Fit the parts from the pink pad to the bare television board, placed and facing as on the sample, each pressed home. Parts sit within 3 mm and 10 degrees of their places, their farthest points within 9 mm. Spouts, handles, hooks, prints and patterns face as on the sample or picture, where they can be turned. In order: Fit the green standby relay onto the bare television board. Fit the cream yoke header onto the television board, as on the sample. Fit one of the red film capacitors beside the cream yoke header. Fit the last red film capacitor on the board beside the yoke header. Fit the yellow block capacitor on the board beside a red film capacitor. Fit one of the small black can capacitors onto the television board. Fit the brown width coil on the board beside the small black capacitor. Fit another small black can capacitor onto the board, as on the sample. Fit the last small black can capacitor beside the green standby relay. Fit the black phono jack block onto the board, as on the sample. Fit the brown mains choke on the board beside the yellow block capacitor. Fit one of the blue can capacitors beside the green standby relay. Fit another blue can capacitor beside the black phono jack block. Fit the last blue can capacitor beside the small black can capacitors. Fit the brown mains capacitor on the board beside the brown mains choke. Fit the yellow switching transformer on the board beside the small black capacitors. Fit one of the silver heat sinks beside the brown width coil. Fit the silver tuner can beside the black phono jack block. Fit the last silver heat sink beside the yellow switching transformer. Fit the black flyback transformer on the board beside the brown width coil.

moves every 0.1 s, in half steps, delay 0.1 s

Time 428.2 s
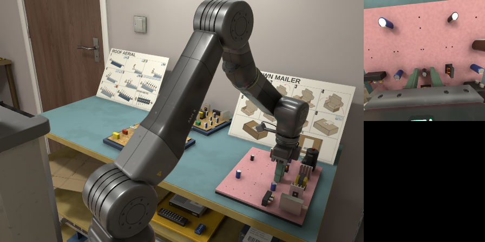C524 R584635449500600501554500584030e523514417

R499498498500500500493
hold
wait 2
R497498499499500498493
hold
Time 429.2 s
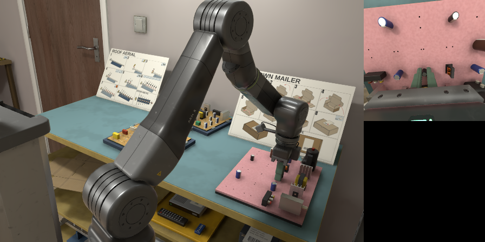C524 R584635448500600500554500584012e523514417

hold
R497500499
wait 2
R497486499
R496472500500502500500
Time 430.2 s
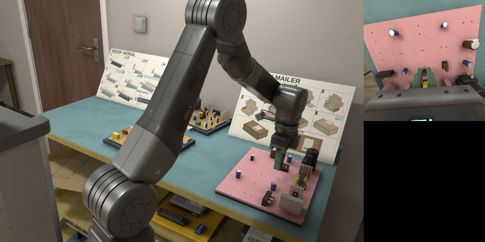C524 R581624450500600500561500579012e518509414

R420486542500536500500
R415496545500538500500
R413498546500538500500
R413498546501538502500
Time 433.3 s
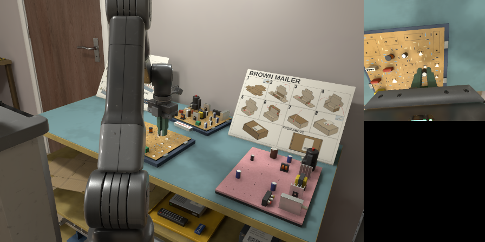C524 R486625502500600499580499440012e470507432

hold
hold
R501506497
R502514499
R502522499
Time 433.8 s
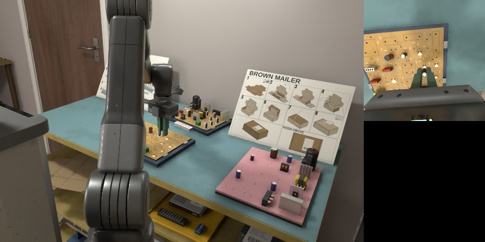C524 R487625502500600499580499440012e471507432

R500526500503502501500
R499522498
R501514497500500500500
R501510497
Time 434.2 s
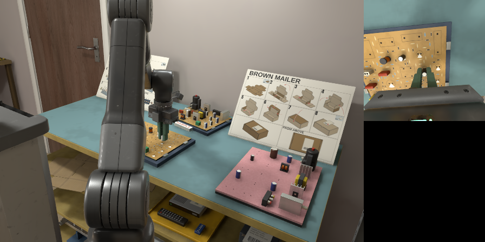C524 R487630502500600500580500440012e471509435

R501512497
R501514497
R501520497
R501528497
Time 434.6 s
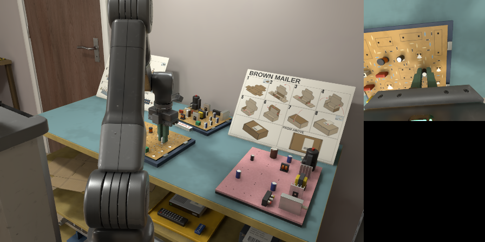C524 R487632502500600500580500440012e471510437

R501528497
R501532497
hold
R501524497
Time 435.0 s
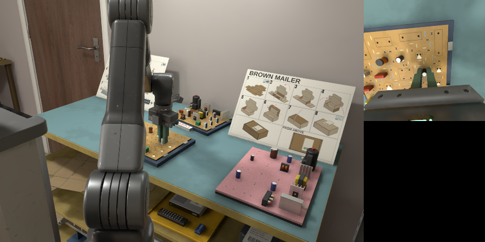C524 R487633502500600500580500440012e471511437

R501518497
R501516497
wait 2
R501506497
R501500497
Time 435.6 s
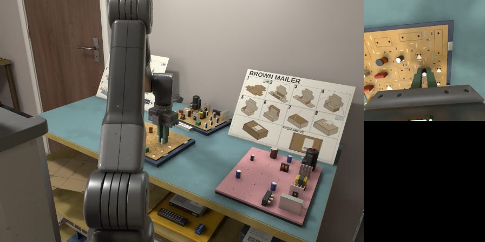C524 R487633502500600500580500440012e471510437

R501498497
hold
hold
R501498497500500500512
hold
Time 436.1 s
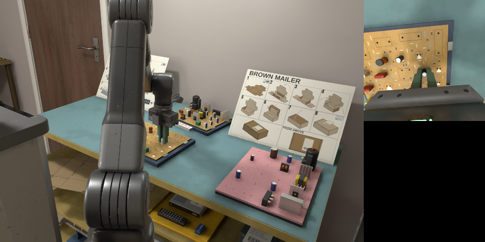C524 R487633502500600500580500440012e471510436

hold
hold
R499492498
R499480498
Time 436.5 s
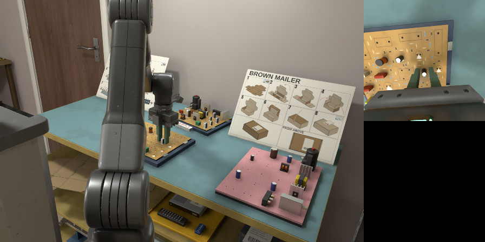C524 R487632502500600500580500440024e471510436

R502466496
R507454496
R524458490500500500506
R551476484
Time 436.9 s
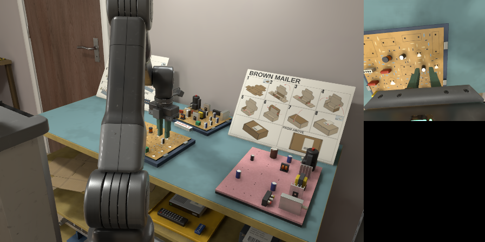C524 R488625502500600500580500440024e471508433

R576492476
R592498472500498500500
R599498468
R603498466500498500500
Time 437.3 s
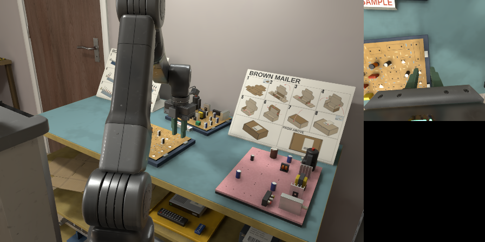C524 R505623497500600500580500441030e478506430

R603498466500496500500
R602500468
R602500468501496497500
R602498468501496497500
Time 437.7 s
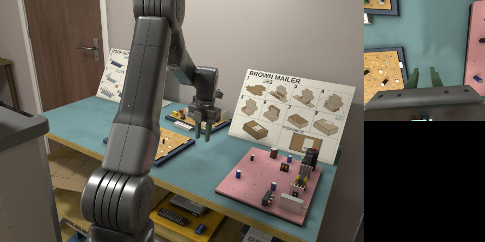C524 R526624490499600500582501442030e488507429

R601498467500496500500
R602500468
R602502468500498500500
R600506469501498497500
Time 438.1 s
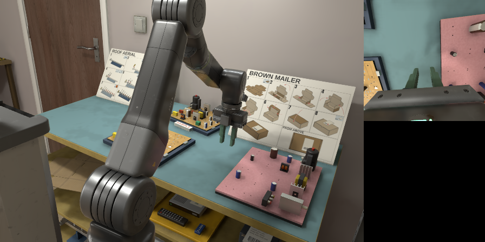C524 R548624484499600500583501444030e499509428

R590512471499498498500
R574514476499498498500
R553512483
R531506489
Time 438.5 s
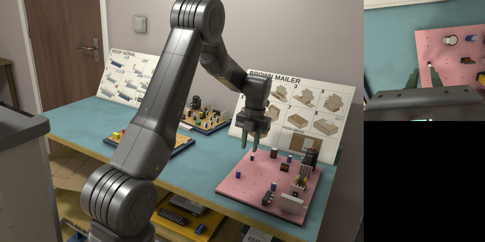C524 R566626478500600500584500446030e510513428

R511502496
hold
hold
R499498498
hold
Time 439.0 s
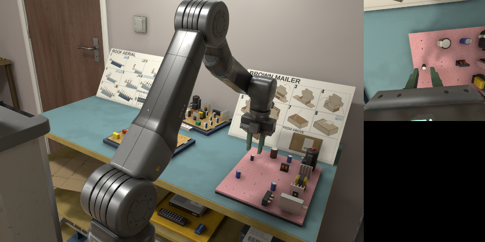C524 R569627478500600500584500446030e512514428

R499504498
R497514499
R498526501
R498534501
R499532498
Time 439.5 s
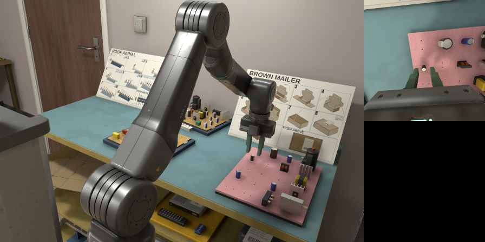C524 R569630478500600500584500446030e513516429

R499522498
R499508498
hold
hold
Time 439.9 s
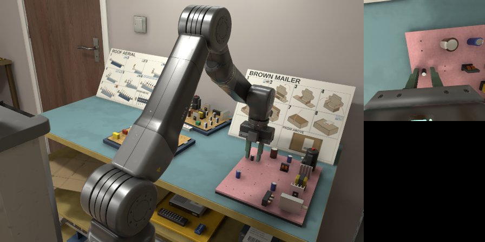C524 R569635478500600500584500446030e514518431

R499500498500500500493
hold
hold
R497498499500500500493
hold
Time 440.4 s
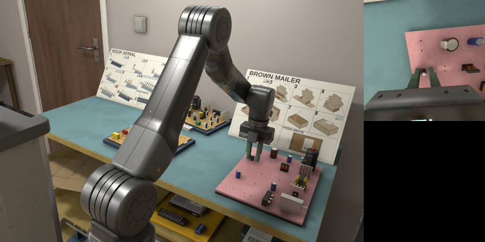C524 R569635478500600500584500446016e514518431

R499498498500500500493
hold
R500498500502500499495
hold
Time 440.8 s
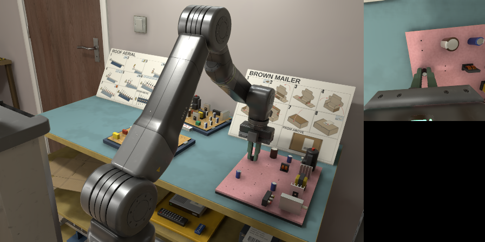C524 R569635478500600500584500446012e514518431

R499498498500500500500
hold
hold
hold
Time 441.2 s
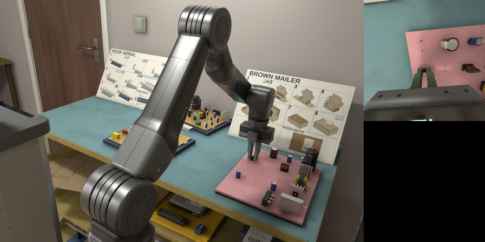C524 R569635478500600500584500446012e514518431

hold
hold
R497500499
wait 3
R499486498
R497472499
R496448500500506500500
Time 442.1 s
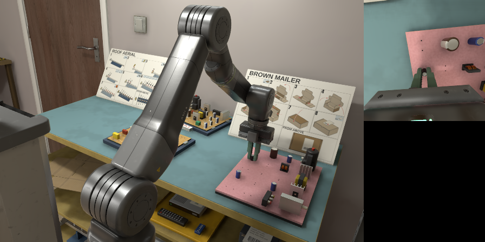C524 R569633478500600500584500446012e513516430

R487432501500516500500
R470442501500526500500
R454466504500534500500
R440488507500536500500
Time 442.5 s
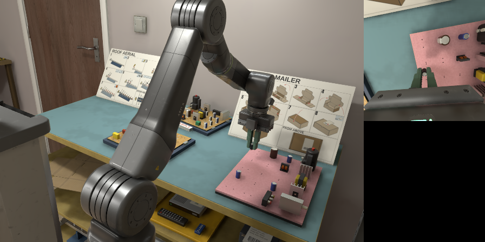C524 R566623478500600500578500437012e509512426

R431496508500538500500
R423498508500538500500
R421498507500536500500
R421498507501536502500
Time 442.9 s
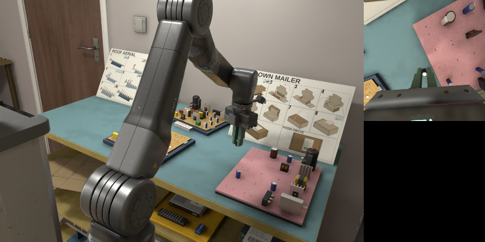C524 R552621480501600500557500418012e501508425

R423500508501538502500
R423500508500538500500
R423498508500538500500
R423498508500538500500
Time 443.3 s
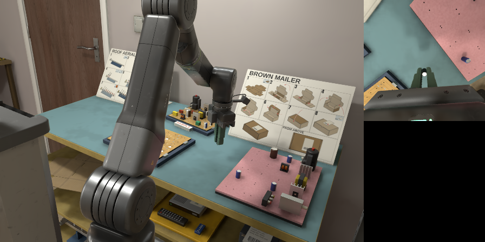C524 R535621482500600500533500406012e493505424

R423498508501538502500
R423498508501538502500
R425498507500538500500
R423500508500538500500
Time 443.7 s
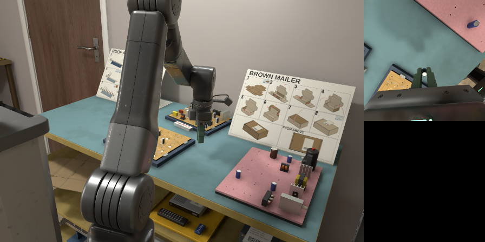C524 R519621484500600500506500400012e485502422

R423500508500536500500
R425498507501536502500
R425498507501538502500
R431502505500538500500
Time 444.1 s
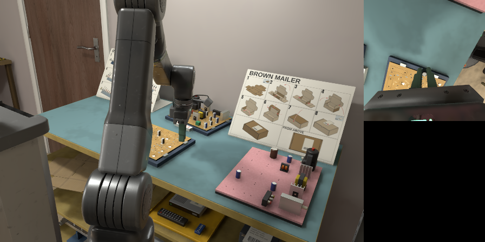C524 R503621486500600500478500402012e477501421

R439508506500538500500
R454512504500538500500
R469512502501536502500
R482510501501526502500
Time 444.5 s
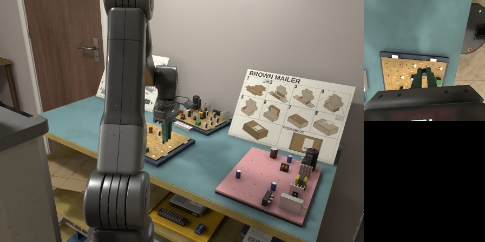C524 R490623487501600500452500412012e472501422

R492506498500516500500
R496502498500508500500
hold
hold
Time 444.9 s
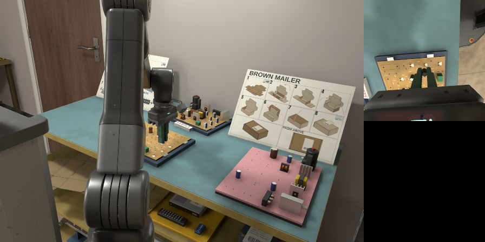C524 R487625488500600500440500420012e471502423

R502498499
hold
hold
R501498497
R502498496
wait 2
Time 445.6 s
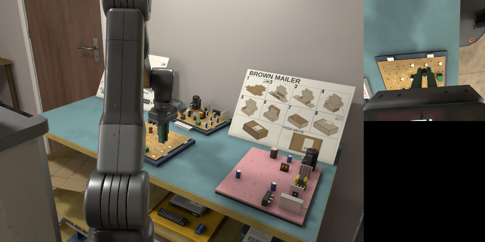C524 R488625488500600500440500420012e471502423

hold
R501506497
R501514497
R501522497
R501526497
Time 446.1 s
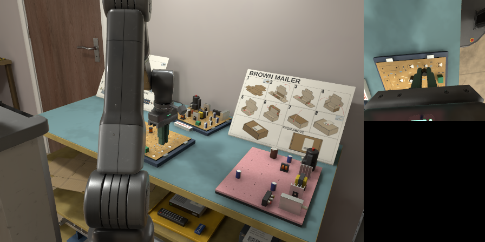C524 R488627488500600500440500420012e471502424

R501522497
R501514497
R501512497
R501512497
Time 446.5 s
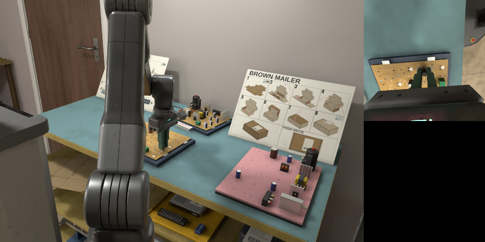C524 R488631487500600500440500420012e471504427

R501514497
R501520497500502500500
R501526497
R501528497
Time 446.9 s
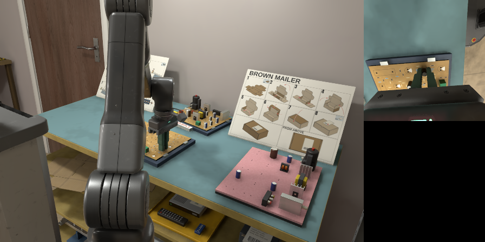C524 R488633487500600500440500420012e471505428

R499528498
hold
R501522497
R501516497
R501514497
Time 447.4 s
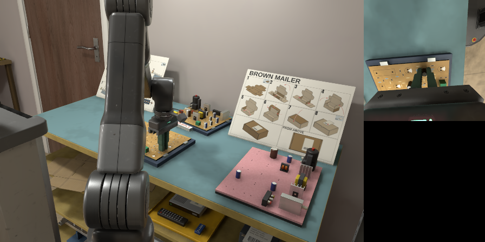C524 R488633487500600500440500420012e471505428

hold
hold
R499506498
R499500498
R501498497
